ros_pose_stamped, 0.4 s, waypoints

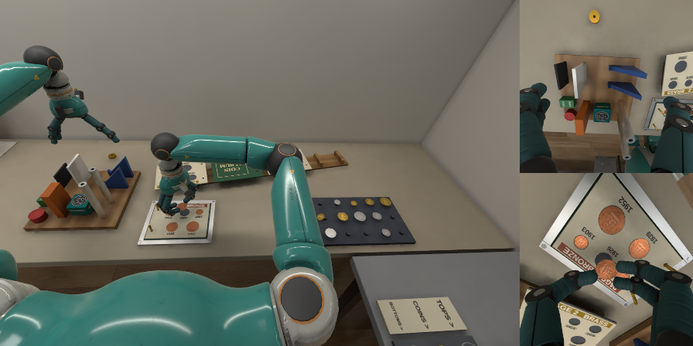R 455 56 47, -1 0 -100, -72 70 1, 20, tips 0 -20 129, 12 20 131, -12 16 130. L 608 352 189, 0 0 -100, 0 -100 0, 126, tips 0 88 137, 12 -87 138, -12 -87 138. Base. Camera -30 -130 651, 72 -8 -68, -6 -100 6
right_pose: {position: {x: 0.4546, y: 0.0557, z: 0.0475}, orientation: {x: 0.389, y: -0.921, z: -0.004, w: 0.004}}
right_gripper: {position: 0.0204}
right_thumb: {thumb_x: 0.0000, thumb_y: -0.0197, thumb_z: 0.1292}
right_index: {index_x: 0.0115, index_y: 0.0200, index_z: 0.1312}
right_middle: {middle_x: -0.0115, middle_y: 0.0157, middle_z: 0.1299}
left_pose: {position: {x: 0.6080, y: 0.3515, z: 0.1891}, orientation: {x: -1.000, y: 0.000, z: 0.002, w: 0.001}}
left_gripper: {position: 0.1261}
left_thumb: {thumb_x: 0.0000, thumb_y: 0.0885, thumb_z: 0.1374}
left_index: {index_x: 0.0115, index_y: -0.0868, index_z: 0.1384}
left_middle: {middle_x: -0.0115, middle_y: -0.0868, middle_z: 0.1383}
base: {forward: 0.0000, left: 0.0000, turn_left: 0.000}

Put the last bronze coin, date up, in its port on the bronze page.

right_pose: {position: {x: 0.4549, y: 0.0547, z: 0.0194}, orientation: {x: 0.405, y: -0.914, z: -0.005, w: 0.000}}
right_gripper: {position: 0.0058}
right_thumb: {thumb_x: 0.0000, thumb_y: -0.0164, thumb_z: 0.1276}
right_index: {index_x: 0.0115, index_y: 0.0160, index_z: 0.1293}
right_middle: {middle_x: -0.0115, middle_y: 0.0137, middle_z: 0.1288}
left_pose: {position: {x: 0.6080, y: 0.3509, z: 0.1892}, orientation: {x: -1.000, y: 0.000, z: 0.002, w: 0.001}}
left_thumb: {thumb_x: 0.0000, thumb_y: 0.0885, thumb_z: 0.1367}
left_index: {index_x: 0.0115, index_y: -0.0876, index_z: 0.1378}
left_middle: {middle_x: -0.0115, middle_y: -0.0870, middle_z: 0.1389}
base: {forward: 0.0001, left: -0.0001, turn_left: 0.000}
